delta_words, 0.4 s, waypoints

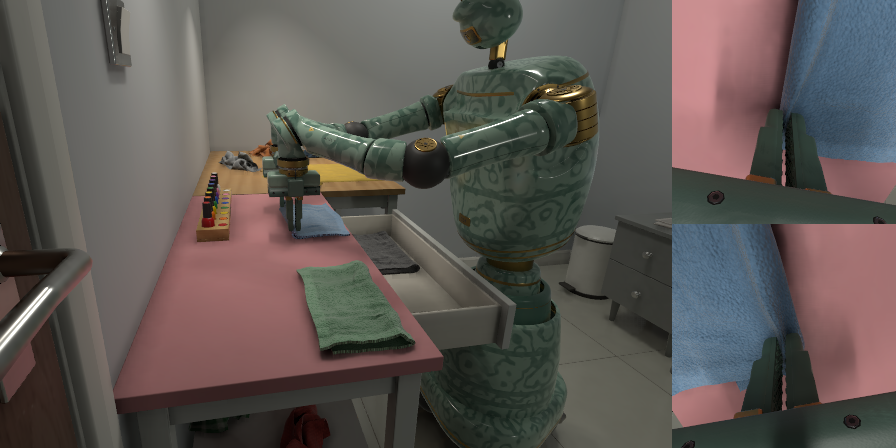R -131 302 1077, 0 100 -1, -98 0 -21, 5. L -88 303 888, 1 100 0, 97 -1 22, 5. Base. Camera 1132, 1 32 95, 100 -2 0

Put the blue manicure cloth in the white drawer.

R left 17 up 8 near 4 tipaway 0 open 40 L left 17 up 8 near 4 tipaway 0 open 40 B500500500
